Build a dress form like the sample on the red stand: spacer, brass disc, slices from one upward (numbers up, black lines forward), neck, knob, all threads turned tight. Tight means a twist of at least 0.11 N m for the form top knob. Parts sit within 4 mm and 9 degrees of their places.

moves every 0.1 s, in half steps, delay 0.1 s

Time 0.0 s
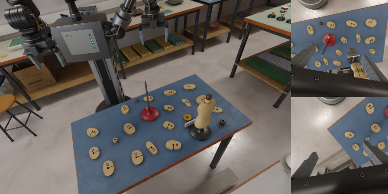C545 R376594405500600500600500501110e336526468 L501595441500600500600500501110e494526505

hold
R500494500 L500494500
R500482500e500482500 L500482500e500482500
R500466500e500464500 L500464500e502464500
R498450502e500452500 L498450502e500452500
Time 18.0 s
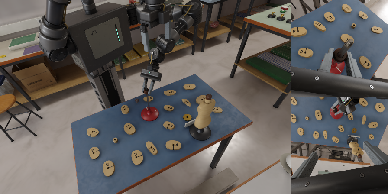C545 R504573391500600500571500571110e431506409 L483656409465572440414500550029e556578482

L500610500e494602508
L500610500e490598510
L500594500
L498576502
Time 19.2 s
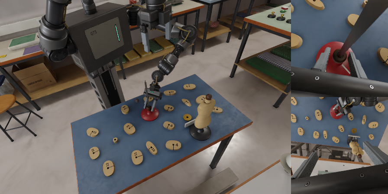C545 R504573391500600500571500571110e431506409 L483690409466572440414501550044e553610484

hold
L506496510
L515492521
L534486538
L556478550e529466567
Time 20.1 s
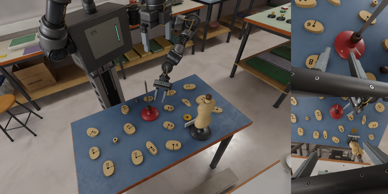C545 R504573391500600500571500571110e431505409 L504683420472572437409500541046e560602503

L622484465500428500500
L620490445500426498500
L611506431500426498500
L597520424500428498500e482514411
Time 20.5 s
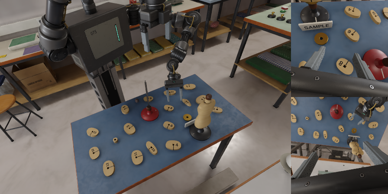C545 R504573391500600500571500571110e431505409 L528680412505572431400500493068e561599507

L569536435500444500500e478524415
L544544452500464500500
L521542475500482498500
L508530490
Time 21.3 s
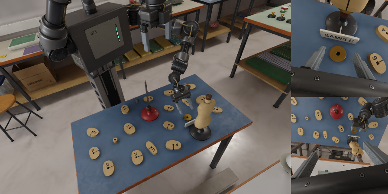C545 R504573391500600500571500571110e431505409 L542690400529572437409500458068e556606490

hold
L502518494
L505534488
L507544484
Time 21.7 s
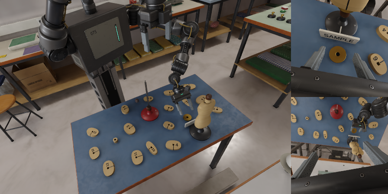C545 R504573391500600500571500571110e431505409 L542693399529572437409500458068e556607490

L507540484
L505534486
L504524492
hold
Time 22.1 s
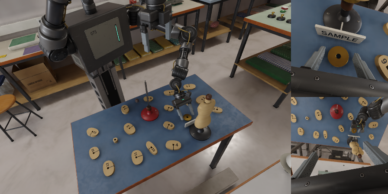C545 R504573391500600500571500571110e431505409 L544700396529572437409500458068e553613487

L500504500
hold
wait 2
L500500500500500500476
hold
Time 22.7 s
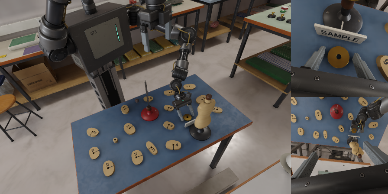C545 R504573391500600500571500571110e431505409 L544701396529572437409500458068e552614486

hold
hold
hold
hold
L498492500
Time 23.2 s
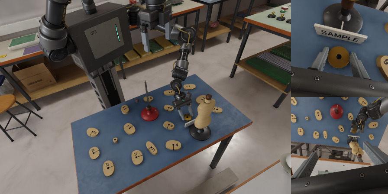C545 R504573391500600500571500571110e431505409 L544702396529572437409500458051e552614486

L498480500500500500490
L496456500500502500500
L488432501500508500500e520450509
L478404503500518500500
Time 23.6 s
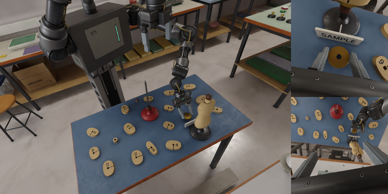C545 R504573391500600500571500571110e431505409 L543696396528572437409500459051e553611487

L464386508500530500500
L450374510500538500500
L439376511500540500500
L431378511500542500500e517408521
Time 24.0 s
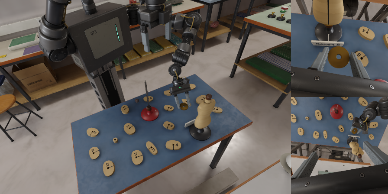C545 R504573391500600500571500571110e431505409 L535673398515572432402501479051e559596492

L425382515502542500500e509406512
L419384515502542500500e504412508
Re500500502 L417390516500540502500e498418508
L411394516500542502500
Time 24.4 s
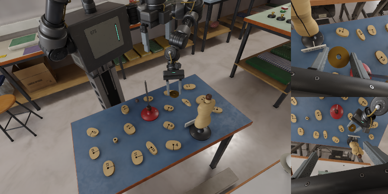C545 R504573391500600500571500571110e431505408 L520649401495572431400501508051e561578495

L407400520500542500500
L399404520500542500500
L393418519500542500500
L397444518502536500500e481450471
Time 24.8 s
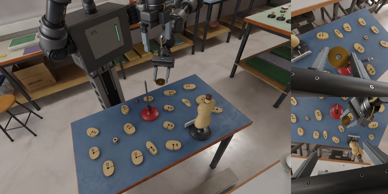C545 R504573391500600500571500571110e431505409 L501630405476572435407501536051e559563495

L409476518502526500500e482470463
L429500515500516502500e487494465
L458512508e493508474
L480514505
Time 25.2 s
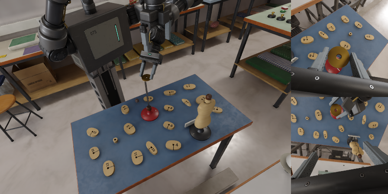C545 R503573391500600500571500571110e431505409 L484626409465572440414500550051e555557488

hold
hold
L498498500
hold
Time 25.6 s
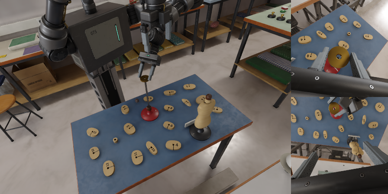C545 R504573391500600500571500571110e431505409 L483627409465572440414500550051e555558486

L498500500
L500506498
L500514498
L500518500
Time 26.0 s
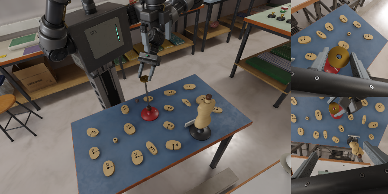C545 R504573391500600500571500571110e431505409 L483628409465572440414500551051e555558486

L500518500
L500518500
L500518500
L500520500
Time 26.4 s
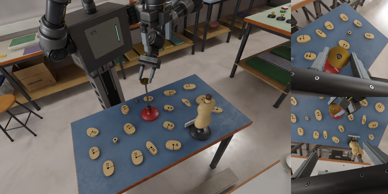C545 R504573391500600500571500571110e431505409 L483632409465572440414500551051e556562485

L500526500
L500538500
L498544498
L498552498e502542492
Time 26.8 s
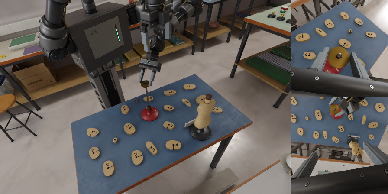C545 R504573392500600500571500571110e431505409 L483637409465572440414500550051e556567485

L498560498
L498574498
L498584498
L498598498
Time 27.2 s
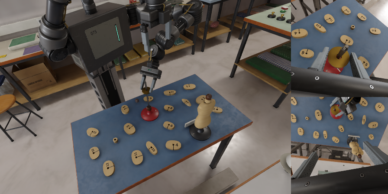C545 R504573392500600500571500571110e431505409 L483651409465572440414500550051e557578484

L498604500e492594506
L498604500e490588508
L500594500
L500576500
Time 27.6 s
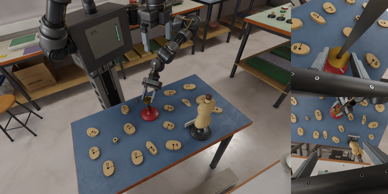C545 R504573391500600500571500571110e431505409 L483672409465572440414500550051e556597485

L500554500
L498532500
L500518500500500498515
L500506500
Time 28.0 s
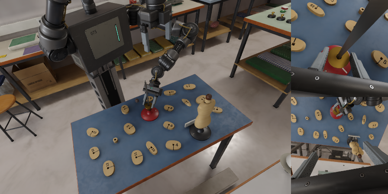C545 R504573391500600500571500571110e431505409 L483682409465572440414500550051e554608487

hold
hold
hold
hold
L506496510
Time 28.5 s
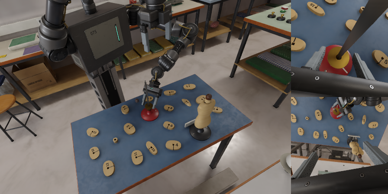C545 R504573391500600500571500571110e431505409 L483683409465572440414501551066e554608487

L513492523
L528488543
L545482562
L567480581506494498500e528458587
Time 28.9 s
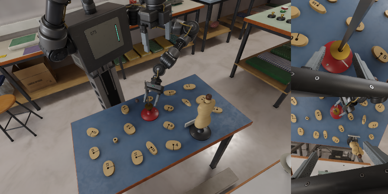C545 R504573391500600500571500571110e431505409 L486681413465572440414501551066e556607492

L580480590516488493500e527438579
L590484592533478485500e522416545
L594488588547468482500e510398496
L601492582557460480500e504388458
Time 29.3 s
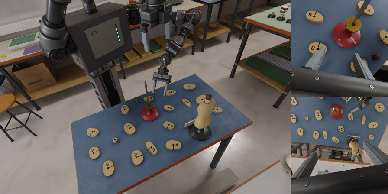C545 R504573392500600500571500571110e431505409 L504677433477582448409500541066e562596507

L601494576559458482500e494396442
L589496564561460487500e485414427
L576496551561460489500e481446423
L553496534548468492500e485478439
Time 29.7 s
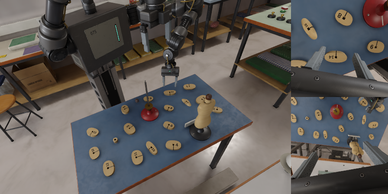C545 R504573391500600500571500571110e431505409 L523676447496598481401499514066e562576499

L531496521530480495500e490494464
L516498511516490499500e495498482
hold
L500500500
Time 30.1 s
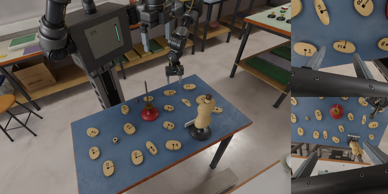C545 R504573391500600500571500571110e431505409 L529676451500600500400500500066e560573492

hold
hold
hold
B501500500
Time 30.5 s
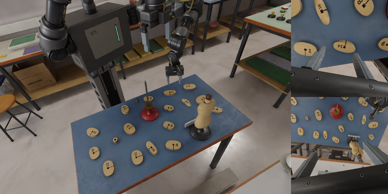C545 R504573391500600500571500571110e431505409 L529676451500600500400500500066e559573491

B510500500
B523500500
B534500500
B534500499
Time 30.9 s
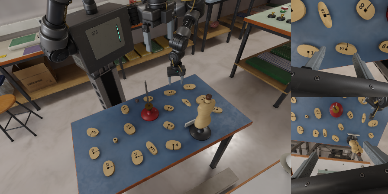C545 R507572388501600499571500571110e434505406 L532675447500600500400500500066e563573488

B523500499
hold
hold
hold
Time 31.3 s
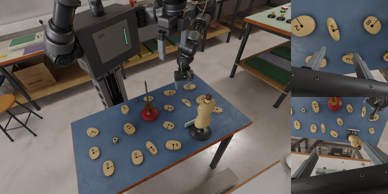C545 R516574378499600501571500570110e441505398 L541677438499600501400499500066e570573481

hold
hold
hold
hold
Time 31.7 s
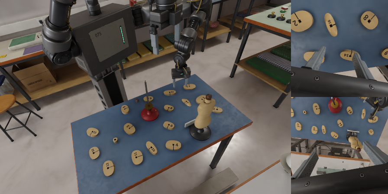C545 R512572382500600499571500570110e440505399 L538675441500600500400500500066e569573481

hold
hold
hold
L504500504500490500504
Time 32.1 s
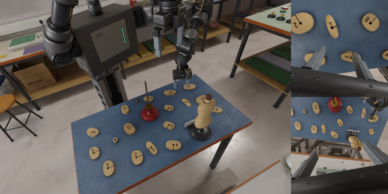C545 R513572381500600500571500570110e441506399 L538676441500600500400500500066e570573481

L512506509500476500500
L519508521500454500500
L523506535500434500500
L530508547500424500500
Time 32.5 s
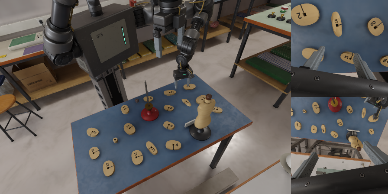C545 R514573380500600500571500570110e441505399 L541677443500600500402500478070e570574484

L536512556500422500500
L540516556500422500500e509512568
R502502498 L540518554500422500500e505508562
L538520552500422498500
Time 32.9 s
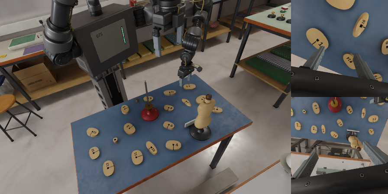C545 R514573381500600500571500570110e441506399 L549679454500600500429500430070e573577497

L536524554500422498500
L534530549500422500500
L530534543500428500500
L525538531500444500500
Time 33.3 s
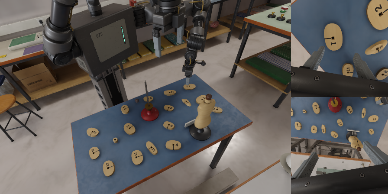C545 R514573381500600500571500570110e441505398 L556685464500600500477500403070e574581510

L515536521500464500500
L506526510500482500500
L500516504
L500508500
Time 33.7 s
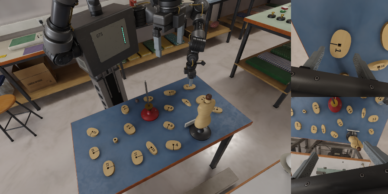C545 R514573381500600500571500570110e441505399 L559691468500600500500500400070e573585516

hold
hold
hold
hold
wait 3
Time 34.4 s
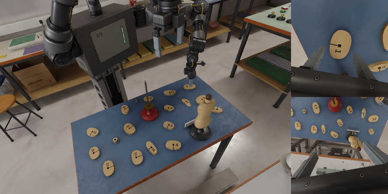C545 R514573381500600500571500570110e441505399 L559692468500600500499500400070e573586515

L500518498
L500536498
L502546498
L502542500502498500500
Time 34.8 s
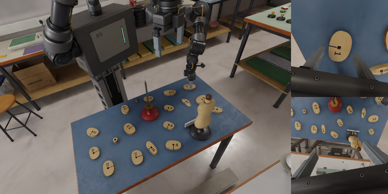C545 R514573381500600500571500570110e441505399 L559695468500600500499500400070e573588514

L500534500
L498524500
L500512500
hold
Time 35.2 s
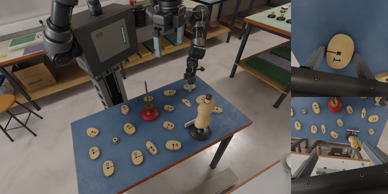C545 R514573381500600500571500570110e441505399 L559703467500600501500501400070e573593512

hold
hold
L500500500500500500483
hold
hold
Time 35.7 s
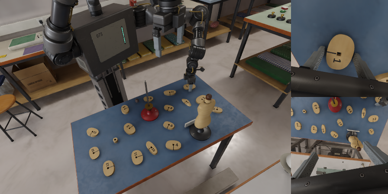C545 R514573381500600500571500570110e441505399 L559703468500600501500501400068e573594512

hold
L498492500
L498480498
L498460494
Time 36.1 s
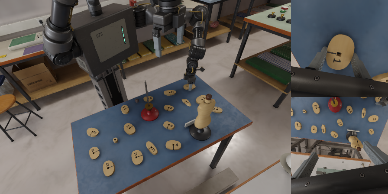C545 R514573381500600500571500570110e441505399 L559703468500600501500501400057e573593512

L495436486500498500500
L487410473500494500500
L476392459500488500500
Re500502500 L466386447500486500500e502430456
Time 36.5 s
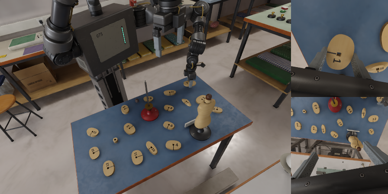C545 R514573381500600500571500570110e441505399 L558691465500600500502500400057e574587513

L459388438502484500500e499424438
L453392434502484500500
L447394434502484500500
L441398433500484502500e479418425
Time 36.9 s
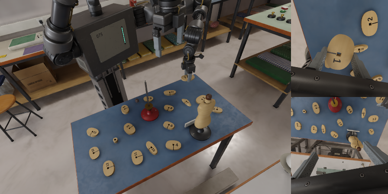C545 R514573381500600500571500570110e441506399 L551671455500600500512500401057e573572502

L435402433500484502500e469404421
L429406435500484500500e461408420
L423408435502484500500e457420422
L417414436502486502500e453430426
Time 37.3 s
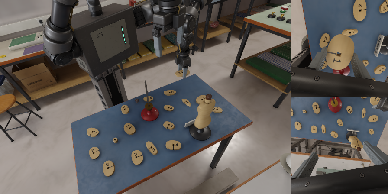C545 R514573381500600500571500570110e441506399 L537648440501600500524500403057e567554487

L413418438500486502500e447434428
L406428440500484500500e443440426
L400440442500484500500e437450421
L404462446500486502500e439468423
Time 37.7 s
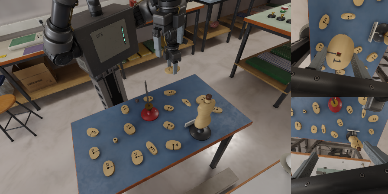C545 R514573381500600500571500570110e441506399 L520631428501600501535500406057e556541472

L418488454500492502500
L441508467500496502500
L467516481
L484514489
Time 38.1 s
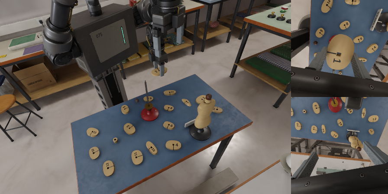C545 R513573381500600500571500570110e441506399 L502627419500600501541501409057e546537457

L494508496498500500500
hold
hold
hold
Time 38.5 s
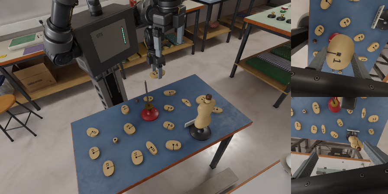C545 R514573381500600500571500570110e441506399 L501629417500600500542500409057e544538455

L488496493
L473494487
L455494480
L443498474
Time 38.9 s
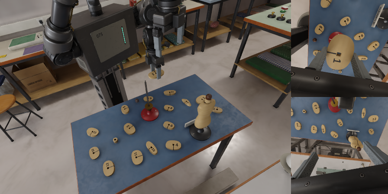C545 R514573381500600500571500570110e441506399 L498628416500600500542500409057e543538453

L441500471
L447500476
L463502484
L476506491
